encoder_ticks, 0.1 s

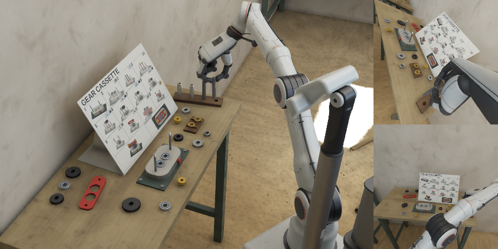R joints 20 41 45 0 115 -127, 717 -97 123, 1 1 -100, 32 95 2, 0, tips 24 50 154, 26 80 157, 9 63 91, -14 58 81, -31 59 74. Torso joints 325. Base. Camera -624 947 1246, 65 -44 -62, -57 -82 -1
2280,2519,2556,2051,3352,602,0,24,50,154,26,80,157,9,63,91,-14,58,81,-31,59,74,325,0,0,2048

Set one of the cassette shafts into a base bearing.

2248,2406,2723,2103,3245,667,0,26,59,150,28,70,152,9,63,89,-15,60,80,-30,59,73,325,0,0,2048
